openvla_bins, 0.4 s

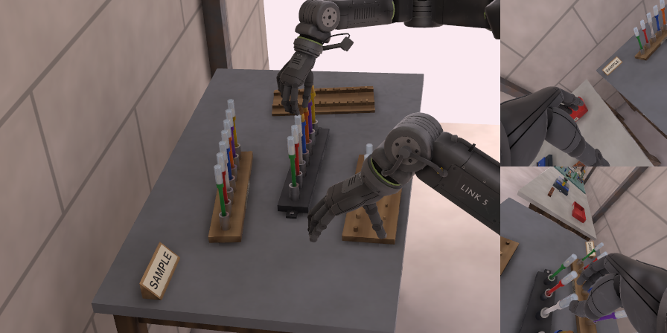R 109 -132 1832, 7 84 54, -64 45 -62, 24, tips 13 21 105, 19 58 105, 5 57 105, -9 34 54, -18 33 50. L 152 99 1283, 9 82 56, 97 5 -23, 81, tips 13 10 103, 18 -89 104, 3 -90 105, -11 -90 102, -24 -88 86. Base. Camera 1929, -9 -82 -56

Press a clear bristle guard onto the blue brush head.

179 173 122 133 149 138 76 128 128 128 128 128 128 128 128 128 128 128 129 128 128 128 128 128 128 128 128 128 255 128 128 128 128 128 128 128 128 128 128 128 128 128 128 128 128 128 128
